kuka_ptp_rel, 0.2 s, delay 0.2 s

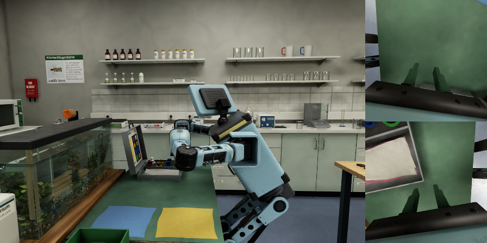R joints 129 23 -84 117 99 -94 5, 398 -44 144, 0 1 -100, -100 0 0, 37. L joints 122 39 -75 125 98 -102 -4, 402 138 146, 1 -1 -100, 100 -1 1, 37. Torso joints 328. Base. Camera 307 1478 579, 6 -99 -12, -100 -6 -1

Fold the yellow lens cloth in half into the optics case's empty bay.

R: PTP_REL {A1 -0.02, A2 -0.02, A3 -0.02, A4 -0.08, A5 -0.01, A6 0.00, A7 -0.07}
L: PTP_REL {A1 -0.03, A2 0.01, A3 -0.01, A4 -0.07, A5 -0.03, A6 0.01, A7 -0.08}
SET_base({forward -1.1, left 26.3, turn_left 0.00})
